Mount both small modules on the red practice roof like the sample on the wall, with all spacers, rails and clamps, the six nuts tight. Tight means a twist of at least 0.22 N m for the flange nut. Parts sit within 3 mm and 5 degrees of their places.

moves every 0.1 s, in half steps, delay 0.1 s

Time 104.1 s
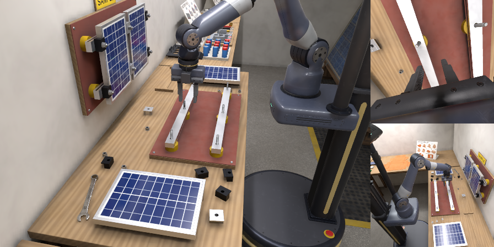C531 R506624485500600501598500480042e572519510

B476552501
B474556501
B473559501
B472561501
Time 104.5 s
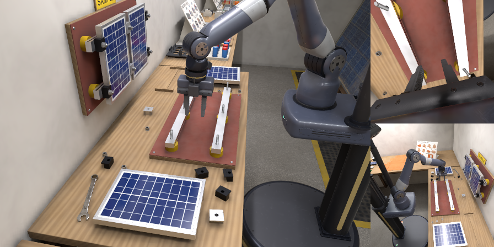C531 R512624458500600501598500480042e578519483

B471562501
B471561502
B471562502
B473560501
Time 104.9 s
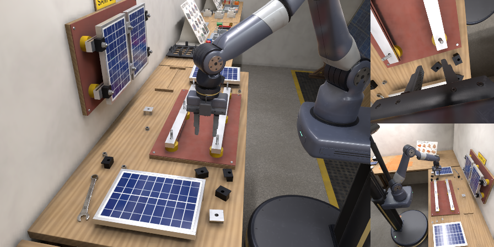C531 R519624428500600501598500481042e586519454

B475556501
B476551501
R501498504 B478546501
B482540501
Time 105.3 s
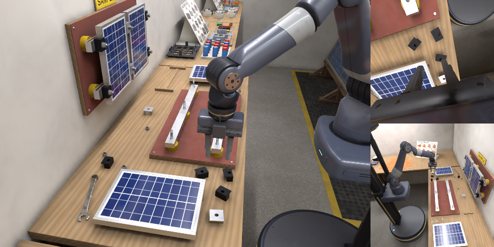C531 R526624401500600501598500481042e592519429

B485534501
B488526500
B491518500
B495511500
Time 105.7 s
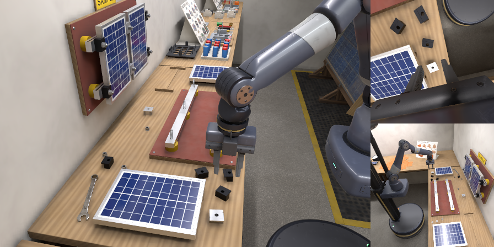C531 R529624390500600501598500481042e595519416

hold
hold
hold
hold
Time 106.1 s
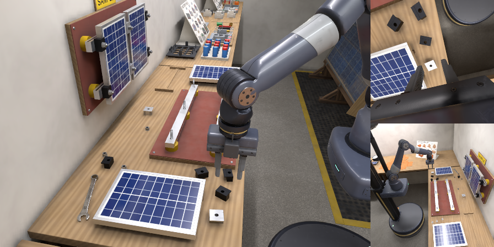C531 R529624389500600501598500481042e595519415

R496498509500502502540
R491498521499504504540
R485498541498510507540
R482498560496514509540
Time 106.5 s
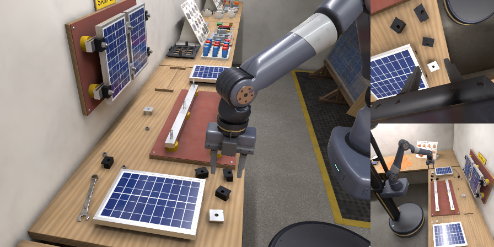C531 R527624394498600500597502477062e595519417

R483500584495518514540
R486500604496524517539
R495500616496526519500
R506502628497528523500
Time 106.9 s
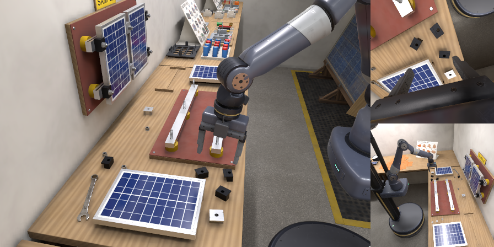C531 R524624415486599498591513461098e598515427

R513502633498530525500
R518502627500530525500
R523504628502530524500
R528504631502532524500
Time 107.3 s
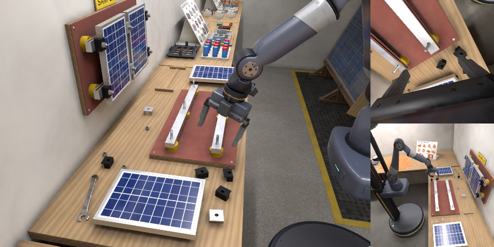C531 R527625443467595503576528442110e606510438

R532502632504532524500
R534502632506532525500
R536504631508532525500
R538504624508532523500
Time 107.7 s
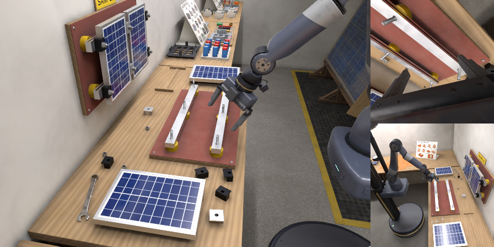C531 R535626471452587515554542427110e611508447

R531502593506524517500
R521500563505516511500
R513500544504510507500
R509500531503506505500
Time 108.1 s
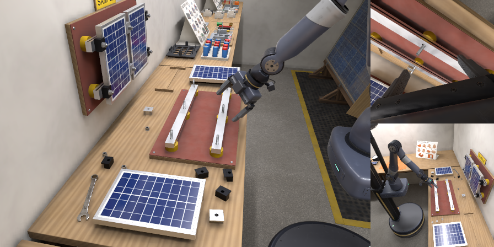C531 R539627487447581525539550422110e612508453

R506498515
hold
R500498502
hold
hold
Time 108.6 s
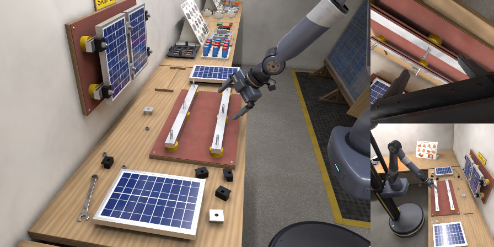C531 R540627489446580526537551422110e612508453

hold
hold
R500500500
R500500498
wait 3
R501498506
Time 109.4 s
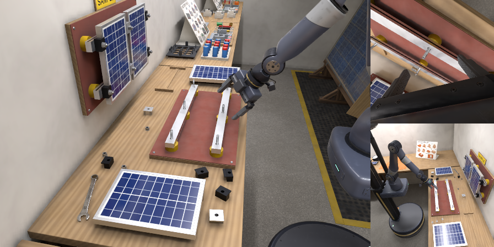C531 R540627488446580526538551422110e612508453

R504496524505500503500
R509494553512498507500
R516492585519496512500
R524488601524494515500
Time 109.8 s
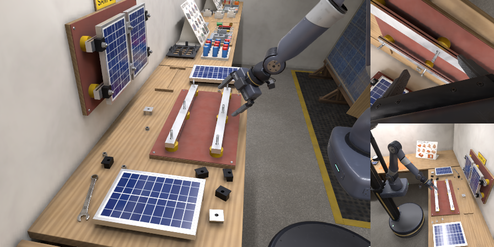C531 R541626499442575532536559428110e613509458

R534484607526492514500
R538482600526492514500
R538486581522492513500
R535488559517494510500
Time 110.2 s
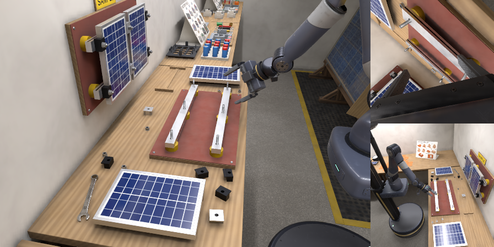C531 R549623520432562540533574442110e616511469

R525490537512496505500
R514496517505498503500
hold
hold
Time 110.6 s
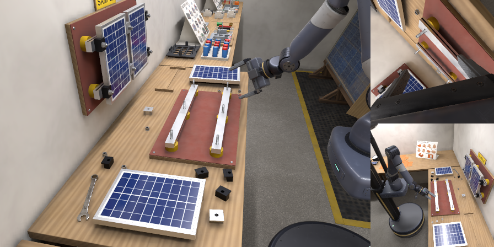C531 R553622525429557541532578446110e618512472

hold
R504498509502500501500
R508498523505500503500
R517502543507500504500
R524504564510498506500
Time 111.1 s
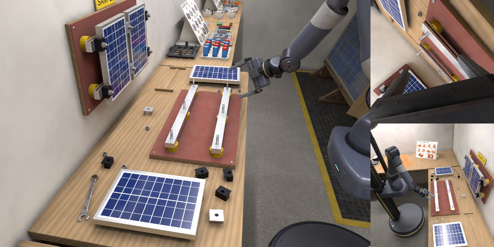C531 R554622530428555543531580449110e618513475

R531508587514496509500
R538512608520492514500
R543518619524490515500
R544520623527488516500
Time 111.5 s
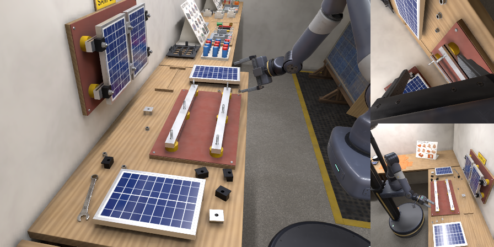C531 R562625552422542546526589462110e623523493

R540520616528484516500
R540520608528484514500
R534518589525486510500
R527516568520488507500
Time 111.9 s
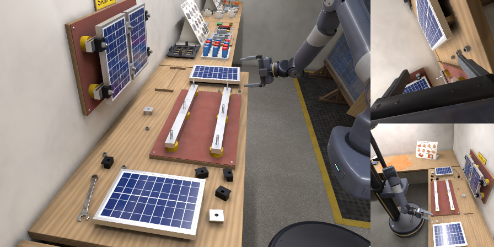C531 R570629576413525542520597484110e631541511

R517512543514492505500
R510508524509498504500
hold
R500500502
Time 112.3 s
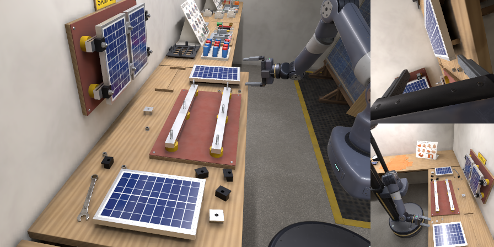C531 R573632583411519541517598492110e633548516

R500498498500500500500
R500498498
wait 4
R500498498
hold
hold
R492506500
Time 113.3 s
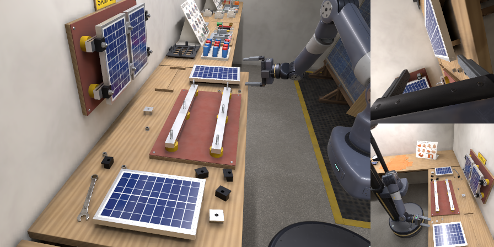C531 R573632583411519541517598492110e633548516

R484512502
R472518505500498500500
R467518510
R462512513
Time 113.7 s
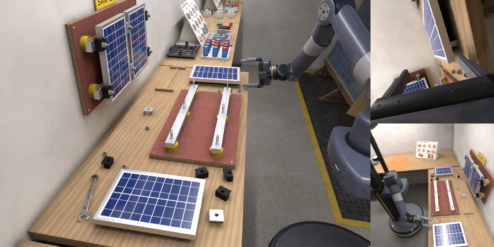C531 R569635584410519540517598492110e630552517

R462504513
R468500512
R475500508
R487498505
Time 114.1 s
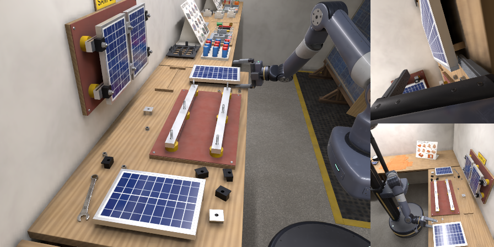C531 R560636587410519540517598492110e625555517

hold
hold
hold
R504498499497500505460
R508496500492500510460
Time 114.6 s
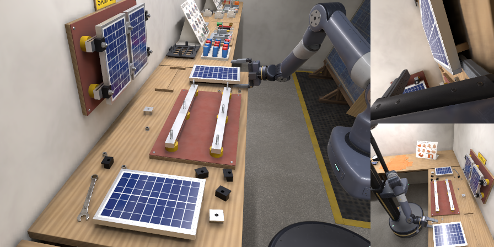C531 R560636588410519540517598492110e625556518

R509496502488500511460
R506496501488500511460
R506496501488502511460
R506496501488502511460
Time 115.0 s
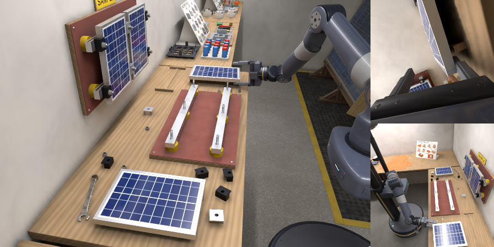C531 R561636588409515539509598483078e627558519

R504496501491502513460
R504498499490502511460
R502496500492502508460
R502496500494500508460
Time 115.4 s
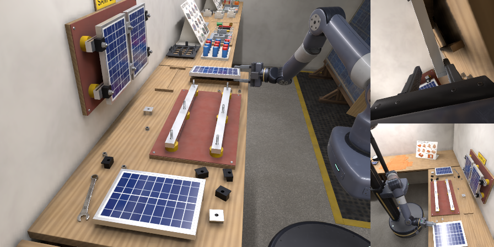C531 R562635589409510539500597476042e627559519

R501498498494500508462
R501498498495502505500
hold
hold
